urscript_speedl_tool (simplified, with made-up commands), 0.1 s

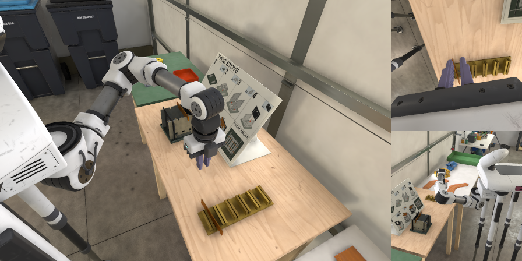R 30 503 411, 0 100 1, 88 0 48, 14. Base. Camera 653, 1 67 75, 100 -2 0

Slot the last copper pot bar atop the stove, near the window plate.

speedl(in_tool([-0.209, -0.055, 0.093, 0.00, 0.00, 0.00]), a=5)
rq_move(223)
set_base([0.000, 0.000, 0.00])
